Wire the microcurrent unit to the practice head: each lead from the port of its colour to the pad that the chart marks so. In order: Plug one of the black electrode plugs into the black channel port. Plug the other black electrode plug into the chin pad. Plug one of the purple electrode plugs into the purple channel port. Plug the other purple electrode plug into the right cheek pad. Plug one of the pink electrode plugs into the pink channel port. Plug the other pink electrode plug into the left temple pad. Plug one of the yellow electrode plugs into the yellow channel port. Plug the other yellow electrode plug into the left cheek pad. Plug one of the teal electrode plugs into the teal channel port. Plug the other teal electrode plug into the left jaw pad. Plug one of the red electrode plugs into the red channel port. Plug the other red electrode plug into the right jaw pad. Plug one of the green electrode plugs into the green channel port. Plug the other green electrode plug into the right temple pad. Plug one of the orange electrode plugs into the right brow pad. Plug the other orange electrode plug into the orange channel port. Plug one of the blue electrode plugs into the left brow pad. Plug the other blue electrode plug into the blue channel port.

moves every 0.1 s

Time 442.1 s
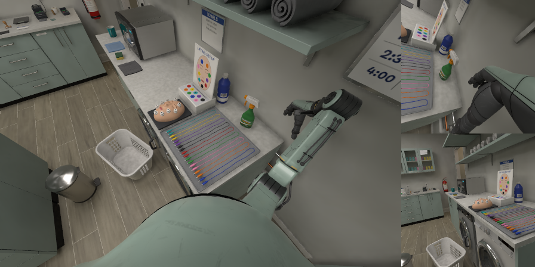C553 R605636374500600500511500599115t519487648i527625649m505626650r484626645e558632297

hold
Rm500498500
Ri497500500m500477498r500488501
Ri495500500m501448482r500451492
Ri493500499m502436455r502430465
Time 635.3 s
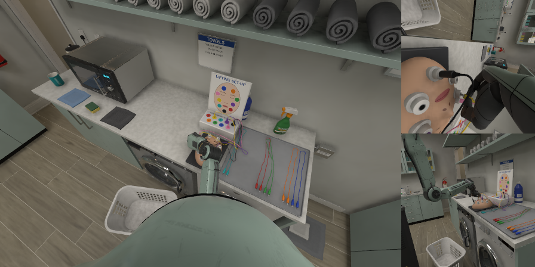C553 R504696395530556577404516525000t523544628i525567631m508554576r487552568e507661261

R501504498
R501503497
R501503496
R501503495
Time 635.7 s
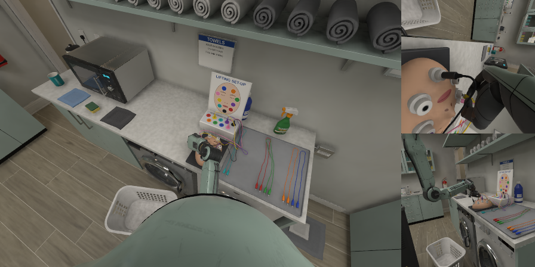C553 R504696394530556577405516526000t522544628i525567631m508554576r487552568e508661259

R500503493
R499504491
R499504490
R499503489
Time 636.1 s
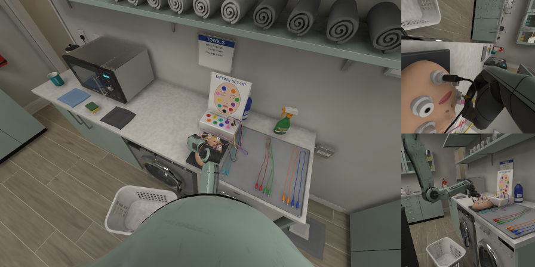C553 R504696392530556578405516526000t521544629i525567631m508554576r487552568e507661257

R499502489
R499503490
R500503495
R500503500i505478483
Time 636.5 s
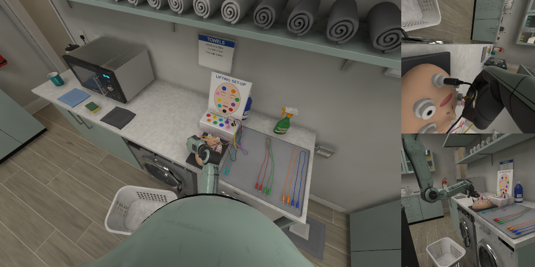C553 R504696390530556577405516526000t521544629i524568632m508554576r487552568e507662256

hold
R500502498
R500502497
hold
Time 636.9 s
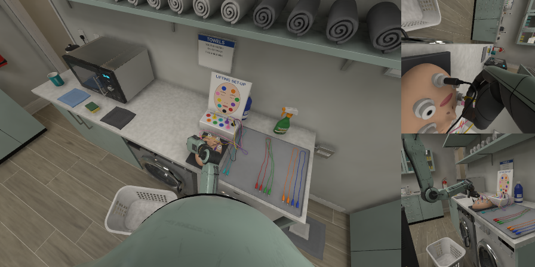C553 R504696390530556577405516525000t521544629i525567632m508554576r487552568e507662256

hold
Rt505520488i505477482
Rt505521488
R501505497
R501508496
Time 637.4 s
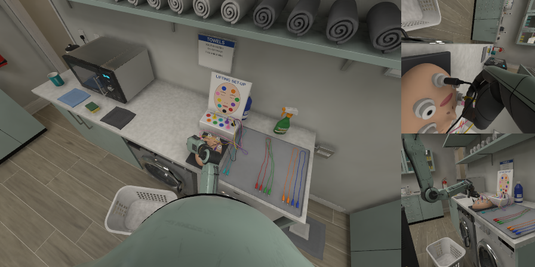C553 R504696390530556578405516525000t521544629i525567632m508554576r487552568e507662256

R501510496
R501512496
R501511496t505524485i505476483
R501513495
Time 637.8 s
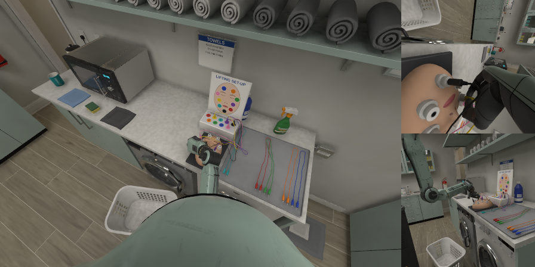C552 R504698391530555578405515526000t520544629i524568632m508554576r487552568e507662256

R501513495
hold
hold
R500506497
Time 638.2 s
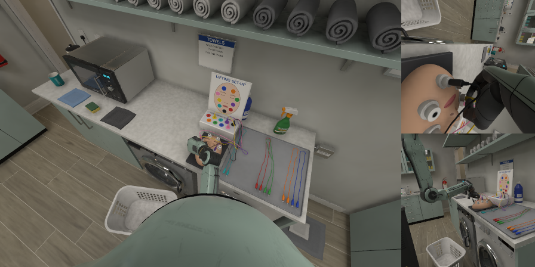C552 R504698390530555578405515526000t519545628i524568632m508554576r487552568e507662256

R499501497
R499499497
R499498497
hold
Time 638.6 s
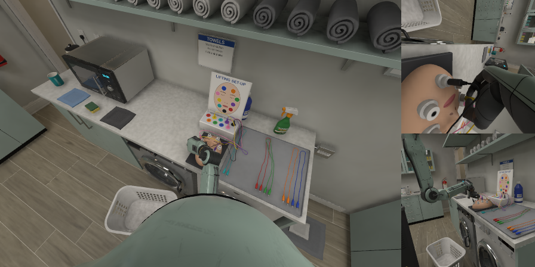C553 R504698390530556577405516525000t520545629i525568633m508554576r487552568e507662255

hold
Ri505475482
R500500497t505519489i504479486m500500502r500499502
Rt504507495i502492493m500499507r500498506
R499498497t503497499i500503497m500499512r500499506
R497488498t503494500i499506498r500497508
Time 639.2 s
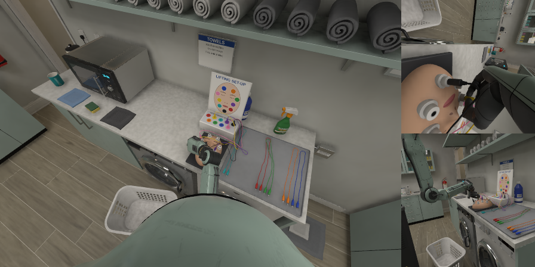C553 R504697390530556577405516525000t521544628i525569631m508553583r487550573e507662255

R497476498499500501500t501494500m500500507r500499507
R504469493495501504500t500496501r500499505
R512468487490502508500t500499500
R522475480488503511500
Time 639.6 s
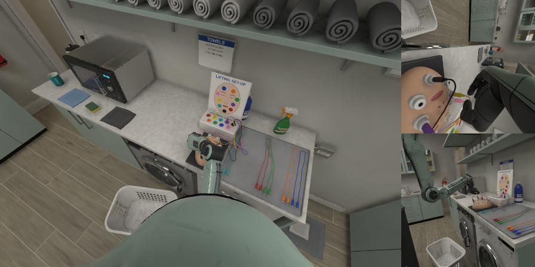C553 R505685386527564572404512526006t522539629i524574631m508553590r487548579e508661258

R530484475487504511500
R533491473486504511500
R534496473486503511500
R535501474486503511500
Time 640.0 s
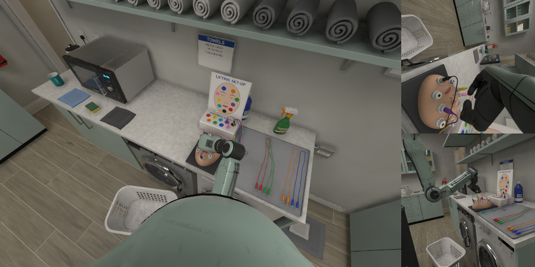C553 R518681374518580557404500529005t523539628i524574631m508553590r487548579e511661260

R535505475486504511500
R535510476486504511500
R535515477486504511500
R533521480486504511500
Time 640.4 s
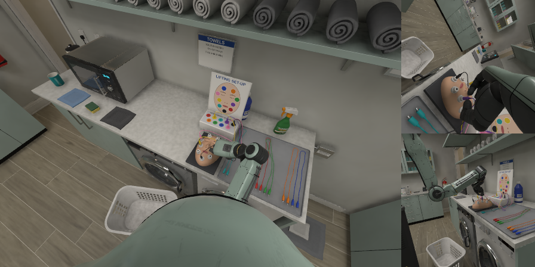C553 R533686362505592539407490535005t523539628i524574631m508553590r487548579e517660264

R530527484486504511500
R526533490486504511500
R521536495487503511500
R514537500489503509500
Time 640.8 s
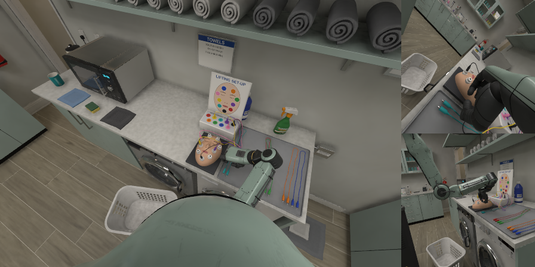C553 R544700356490597520411482543005t523539628i524574631m508553590r487548579e525657270

R509533504491502506500
R504520503495501503500
R501507501
hold
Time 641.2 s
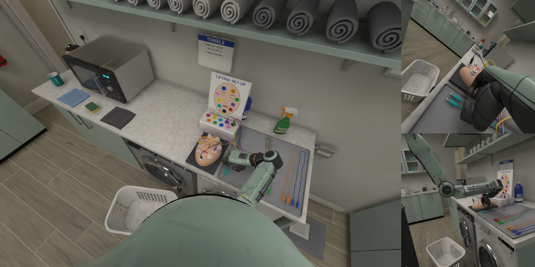C553 R546710357483598512413480546005t523539628i524574631m508553590r487548579e530655275

hold
hold
hold
R498508498501499501500t500499500i500501500
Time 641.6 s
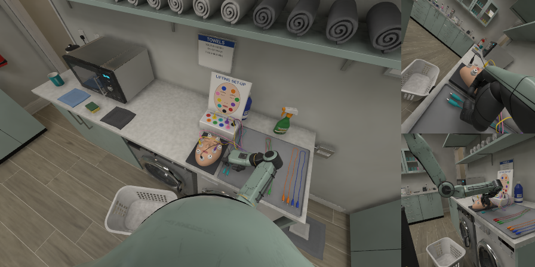C553 R546710357484598512413480546005t523539628i524574631m508553590r487548579e530655275

R496516495501497503500
R496518493501496503500
R498516495502497502500
R498514497
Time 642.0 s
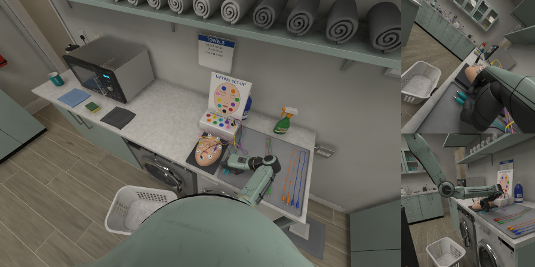C553 R545717355479597513412476541007t523538628i524575631m508553590r487548579e530655275

R499512499500499501500
R500509500
R501506500
R503503499500500498500
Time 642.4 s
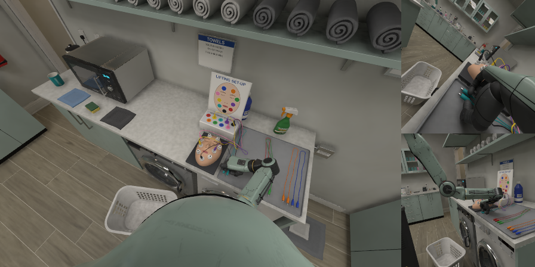C553 R544721354478597513412475541007t523538628i524575631m508553590r487548579e531654276

R506502498499500497500
R507502497498501497500
R507502497498501496500
R506501498498500494500
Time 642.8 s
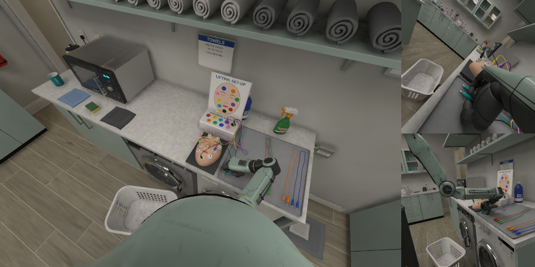C553 R548722353483598511411480542007t523538628i524575630m508553590r487548579e531654276

R506501498497499493500
R506503497495500491500
R505504498495500491500
R503502499497500494500
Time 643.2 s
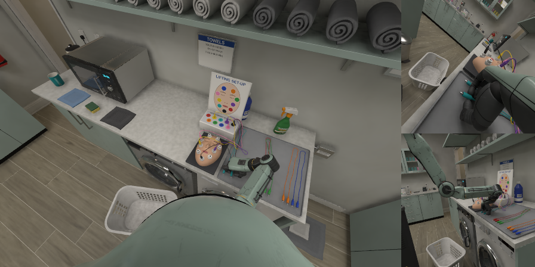C553 R551723352495600505409494542006t523539628i524575630m508553590r487548579e530655276

hold
Rt499499501
hold
hold
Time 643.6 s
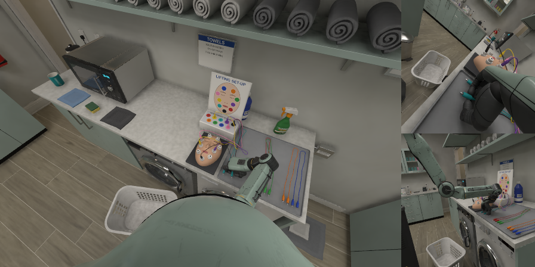C553 R551723352497600504409496542006t522538628i524575630m508553590r487548579e529655275

Rt500502500i500498500
Rt500504500i500495500
hold
Ri500496501
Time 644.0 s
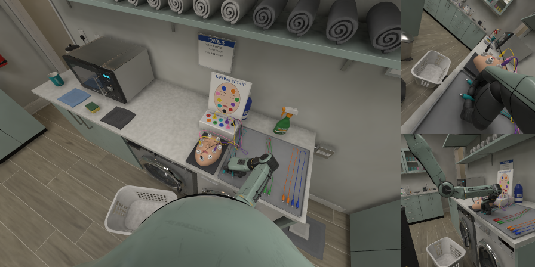C553 R551723352498600504409496542001t522541628i524571630m508553590r487548579e529655275

Rt500502501i500496501
Rt500499500i500499500m500500499
Rt501501498i501498498m500500497r500501498
Rt501502498m500499496r500500496
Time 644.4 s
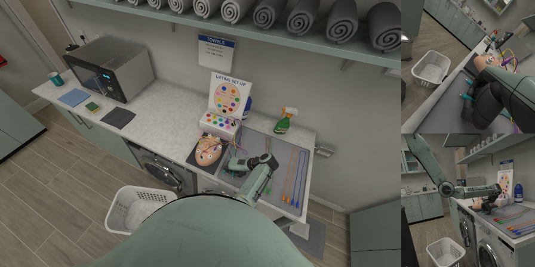C553 R551723352497600504409496542001t522541628i524569630m508553589r487548579e529655275

R500500500t501504499i501496499m500500496
R500496500t500504499m500500496r500500497
R499493499m500500496r500500497
R499490499t500504499m500500496r500500497
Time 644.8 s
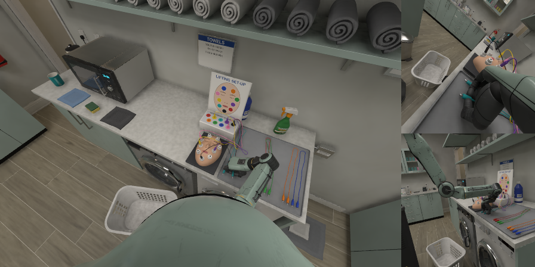C553 R551722352497600504409496542000t522542628i525568630m508553583r487549574e529655275

R500489500i500496498m500500496r500501497
R501489501m500500496r500501497
R500491501m500500496r500501497
hold
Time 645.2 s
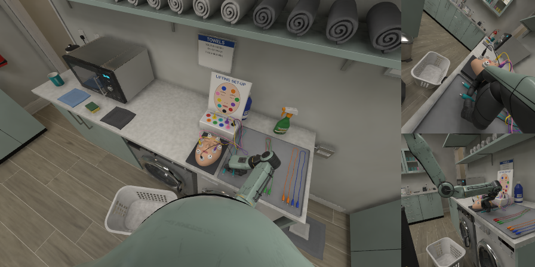C553 R551717352497600504409496542000t522543628i524568630m508553578r487550571e529655275

Rm500501498r500501497
hold
hold
R500486501502503497500t500506497i501494497r500501500
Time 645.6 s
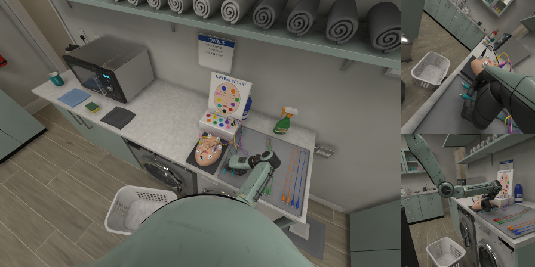C553 R551717352497600504409496542000t522543628i524568630m508554576r487551568e529655275

R499471503504507494500t501513494i502488494m500500502r500500502
R497461508506509492500t503520489i504482488
R496455515507511491500t503520489i504480488m500500501r500501500
R496456525508512490500i505480487m500500499
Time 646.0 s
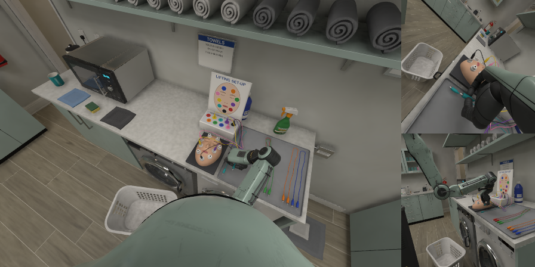C552 R551701356510599512416502554000t523545627i525568631m508553578r487551569e523658270

R496461534508513490500
R495468540508513490500m500501498r500500499
R495473544508512490500
R494478547508512490500
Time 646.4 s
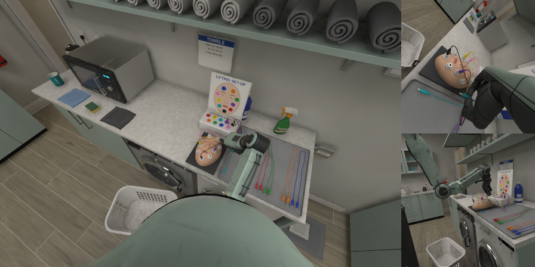C553 R549686373528594519429507570000t523545628i524568631m508554576r487552568e520657273

R494482550509512489500
R494487551509512489500
R495491552509512489500
R495494553509512489500
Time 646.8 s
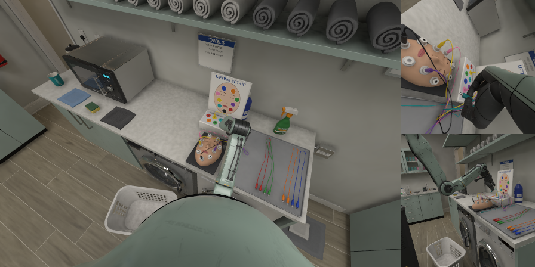C553 R548679396547585523445508583000t523545628i524568631m508554576r487552568e517654283

R495497553509512489500
R494501554509512489500
R494503553508512489500
R495505546507510490500
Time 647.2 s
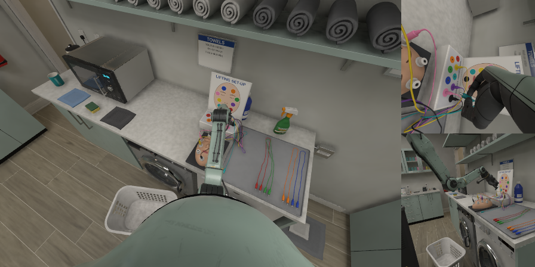C553 R546678420564574521463505593000t523545628i524568631m508554576r487552568e513648298

R496507539507508492500
R497508534506508493500
R497508527505506494500
R497510521504504495500
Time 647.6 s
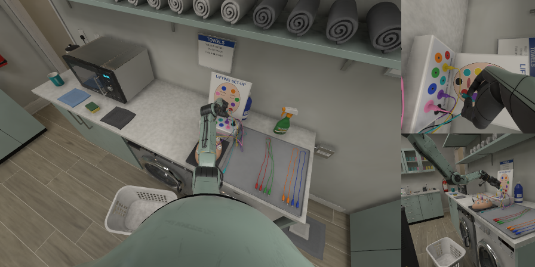C553 R545680435574565518476500597000t523545628i524568631m508554576r487552568e509640310

R498511518504504495500
R499511518503505496500
R499509515502503497500t502519490i504479486
R499504507501501498500
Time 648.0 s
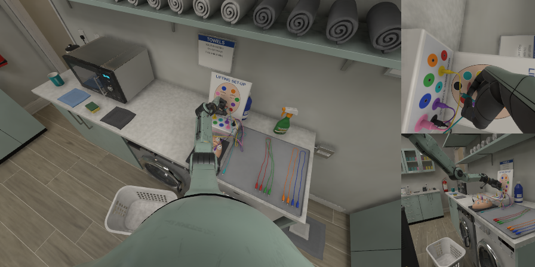C553 R545684443579559516482497598000t523545628i524568631m508554576r487552568e507631320

hold
R501500499
hold
hold
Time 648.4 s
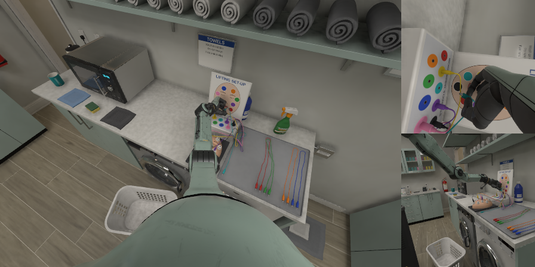C552 R545684443579559516482497598000t523545628i526568631m508554576r487552568e507630321

hold
R500500500
R500499500e500508498
Re500515497
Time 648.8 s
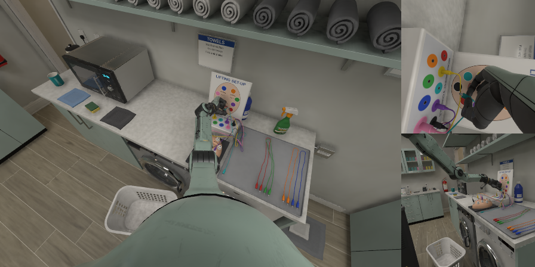C553 R545683443579559516482497598000t523545628i526568631m508554576r487552568e507631320

Re500519496
Re500518497
Re500517498
R500500500e500514498
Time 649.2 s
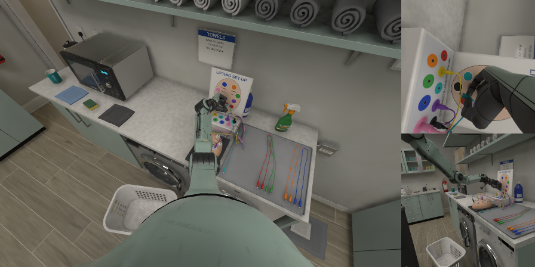C553 R545676443579559516482497598000t523545628i526568631m508554576r487552568e507632319

Re500509499
hold
hold
hold
hold
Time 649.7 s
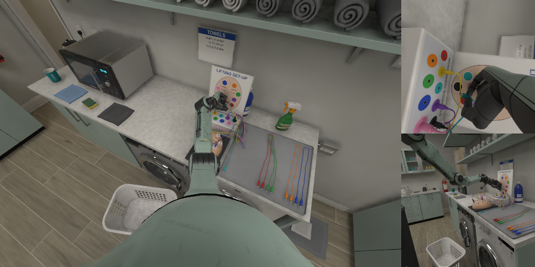C553 R545674443579559516482497598000t523545628i526568631m508554576r487552568e507632319

hold
R500511501501501499500
R501521501
R500524501501501499500
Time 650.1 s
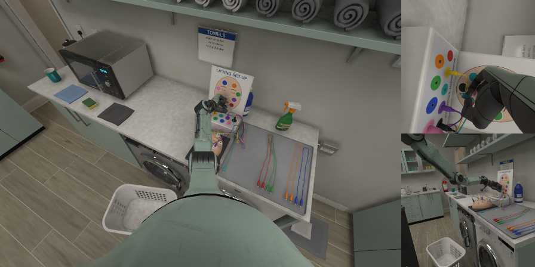C553 R545680444580558516483496599000t523545628i526568631m508554576r487552568e506631320

R500520501t503520489i503479487
R500513500
R501505499
hold
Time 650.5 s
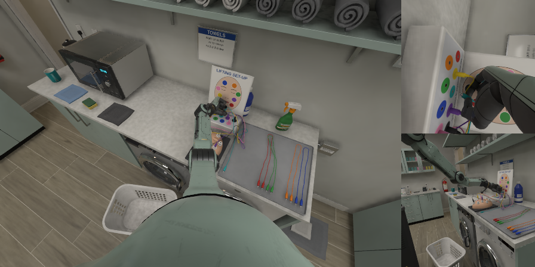C553 R545685444581557516484496599000t523545628i525567631m508554576r487552568e506629322

hold
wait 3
R500500500
R499502500
R498507499
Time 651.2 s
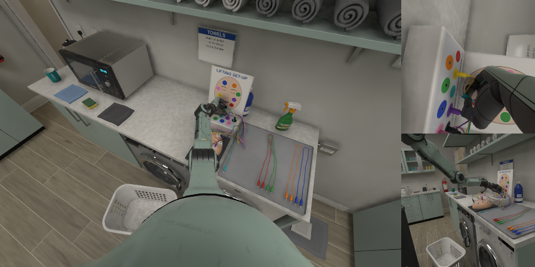C553 R545685444580557516484496599000t523545628i525567631m508554576r487552568e506629322

R498512498499500500500
R499512499
R499509499
R498505498
